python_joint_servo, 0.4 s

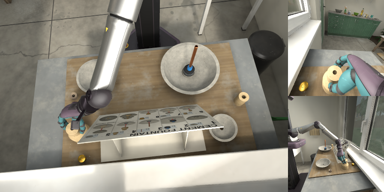R joints 2 71 -24 58 -29 42 132, 716 -282 100, 42 -15 -89, -34 -94 0, 52, tips 15 14 124, 24 80 125, 6 81 125, -10 40 66, -22 39 59. Torso joints 743. Base. Camera 876 31 871, -34 -5 -94, 2 100 -6
arm.servo_j([0.032, 1.236, -0.422, 1.004, -0.510, 0.728, 2.304])
arm.gripper.move(0.052)
arm.move_thumb(0.015, 0.014, 0.124)
arm.move_index(0.024, 0.080, 0.125)
arm.move_middle(0.006, 0.081, 0.125)
arm.move_ring(-0.010, 0.040, 0.066)
arm.move_little(-0.022, 0.039, 0.059)
torso.move(0.743)
base.move(0.000, 0.000, 0.000)

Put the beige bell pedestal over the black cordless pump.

arm.servo_j([0.032, 1.236, -0.422, 1.006, -0.511, 0.726, 2.305])
arm.gripper.move(0.044)
arm.move_thumb(0.015, 0.017, 0.124)
arm.move_index(0.024, 0.076, 0.125)
arm.move_middle(0.007, 0.077, 0.125)
